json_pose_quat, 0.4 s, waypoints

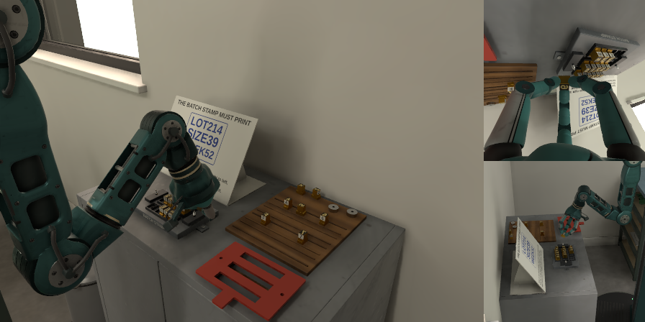R 390 117 983, 36 51 -78, -13 86 50, 13, tips 0 -16 153, 14 8 153, -11 6 151. Base. Camera 89 -520 1426, 49 76 -43, 84 -54 0
{"arm": {"position": [0.390, 0.117, 0.983], "rotation": [0.193, -0.012, 0.944, 0.268], "gripper": 0.013, "thumb": [0.000, -0.016, 0.153], "index": [0.014, 0.008, 0.153], "middle": [-0.011, 0.006, 0.151]}, "base": [0.000, 0.000, 0.000]}

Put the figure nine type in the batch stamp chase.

{"arm": {"position": [0.371, 0.186, 0.985], "rotation": [0.123, -0.345, 0.920, 0.140], "gripper": 0.000, "thumb": [0.000, -0.011, 0.151], "index": [0.008, 0.003, 0.150], "middle": [-0.008, 0.005, 0.150]}}
